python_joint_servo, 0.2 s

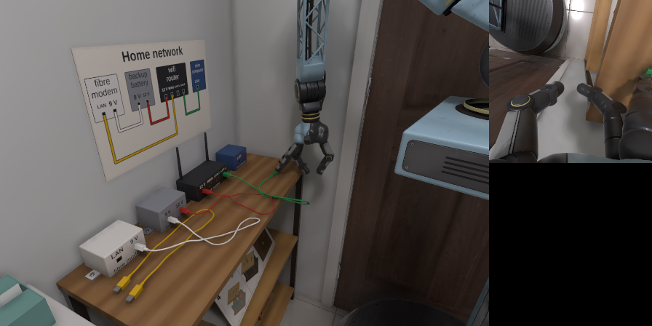R joints -8 46 -18 128 37 17 -63, 507 -82 33, -12 -4 -99, 93 35 -12, 23, tips 0 -24 176, 30 119 162, 0 22 179, -30 125 157. Torso joints 553. Camera 55 731 483, 63 -65 -43, -72 -69 -2
arm.servo_j([-0.135, 0.810, -0.318, 2.231, 0.644, 0.301, -1.098])
arm.gripper.move(0.023)
arm.move_thumb(0.000, -0.024, 0.176)
arm.move_index(0.030, 0.119, 0.162)
arm.move_middle(0.000, 0.022, 0.179)
arm.move_ring(-0.030, 0.125, 0.157)
torso.move(0.553)

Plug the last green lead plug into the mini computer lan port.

arm.servo_j([-0.179, 0.783, -0.356, 2.234, 0.622, 0.330, -1.071])
arm.move_index(0.030, 0.124, 0.156)
arm.move_middle(0.000, 0.022, 0.178)
arm.move_ring(-0.030, 0.126, 0.156)
